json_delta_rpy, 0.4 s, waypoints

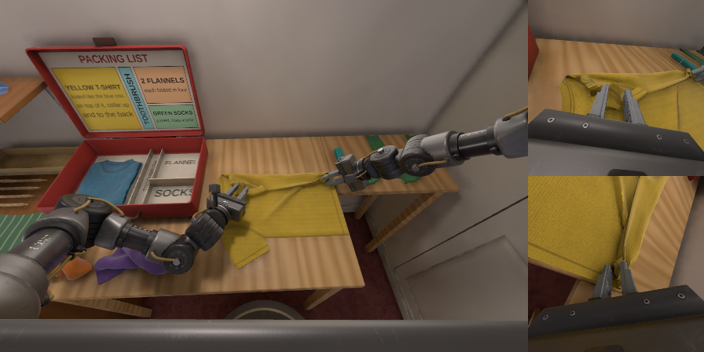R 574 -227 31, 28 58 -76, 54 56 62, 16. L 524 80 45, 87 -35 -34, -38 -93 0, 26. Base. Head 0 52. Camera 125 0 626, 62 0 -79, 0 -100 0

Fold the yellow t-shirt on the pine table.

{"right": {"position": {"x": -1.1, "y": -1.8, "z": -0.1}, "rotation": {"roll": 0.1, "pitch": -0.1, "yaw": 0.0}, "grip": 0.19}, "left": {"position": {"x": -2.4, "y": -0.2, "z": -0.2}, "rotation": {"roll": 0.0, "pitch": 0.2, "yaw": 0.0}, "grip": 0.26}, "base": {"forward": 0.2, "left": 0.0, "turn_left": 0.0}}
